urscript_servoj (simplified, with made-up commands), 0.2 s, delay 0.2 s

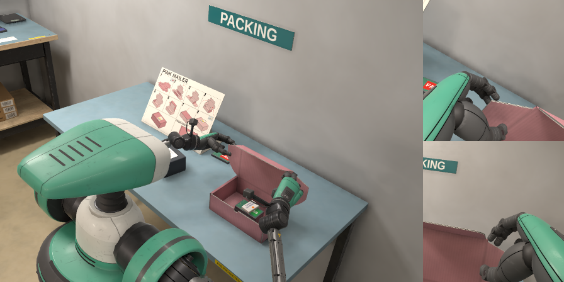R joints 36 53 -31 121 16 -33 72, 585 -134 1098, 61 53 -58, 73 -11 67, 40, tips 15 20 125, 24 74 125, 7 74 126, -10 40 66, -22 39 60. L joints 45 39 -29 87 62 -32 66, 686 171 1039, 38 -86 -34, -92 -40 0, 40, tips 15 -19 124, 24 -74 125, 6 -74 125, -10 -40 66, -21 -39 59. Torso joints 266. Base. Camera -340 -645 1911, 63 56 -54, 70 -72 6
right: servoj([0.6272, 0.9214, -0.5329, 2.1109, 0.2776, -0.5833, 1.2591])
right: rq_move(149)
right: set_thumb([0.015, 0.020, 0.125])
right: set_index([0.024, 0.074, 0.125])
right: set_middle([0.007, 0.074, 0.126])
right: set_ring([-0.010, 0.040, 0.066])
right: set_little([-0.022, 0.039, 0.060])
left: servoj([0.7829, 0.6852, -0.5125, 1.5165, 1.0790, -0.5663, 1.1503])
left: rq_move(149)
left: set_thumb([0.015, -0.019, 0.124])
left: set_index([0.024, -0.074, 0.125])
left: set_middle([0.006, -0.074, 0.125])
left: set_ring([-0.010, -0.040, 0.066])
left: set_little([-0.021, -0.039, 0.059])
set_torso([0.266])
set_base([0.000, 0.000, 0.0000])

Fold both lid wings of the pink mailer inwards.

right: servoj([0.7204, 1.0386, -0.6057, 1.9388, 0.7242, -0.4379, 1.2341])
left: set_ring([-0.010, -0.041, 0.066])
set_base([0.000, 0.000, -0.0001])
